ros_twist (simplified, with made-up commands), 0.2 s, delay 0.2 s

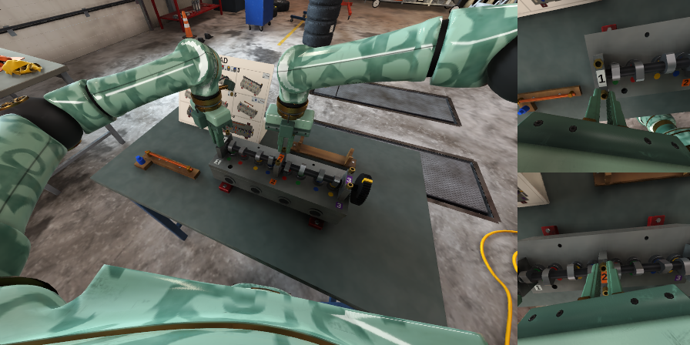R 498 -10 168, 0 0 -100, -12 -99 0, 12. L 496 189 169, 0 0 -100, -60 -80 0, 12. Base. Camera 133 11 530, 59 9 -80, 15 -99 0

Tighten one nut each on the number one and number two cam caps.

right_twist: {linear: {x: 0.001, y: -0.003, z: -0.001}, angular: {x: 0.01, y: 0.00, z: -0.65}}
right_gripper: {position: 0.000}
left_twist: {linear: {x: 0.000, y: 0.000, z: 0.000}, angular: {x: 0.00, y: 0.00, z: -0.65}}
left_gripper: {position: 0.000}
cmd_vel: {linear: {x: 0.000, y: 0.000}, angular: {z: 0.00}}
